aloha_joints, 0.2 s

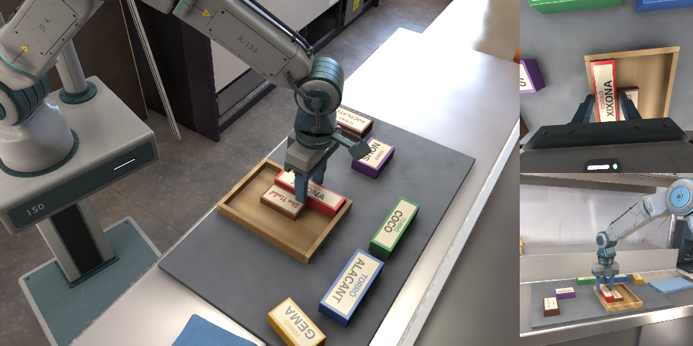R joints -35 40 2 85 -3 54 25, 528 346 51, 1 -1 -100, 24 -97 1, 48. Torso joints 543. Camera 911 -83 680, -54 44 -72, 64 77 -1
[-0.616, 0.705, 0.040, 1.487, -0.053, 0.948, 0.440, 0.44, 0.543]

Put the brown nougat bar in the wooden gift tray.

[-0.621, 0.685, 0.042, 1.472, -0.052, 0.983, 0.444, 0.44, 0.543]
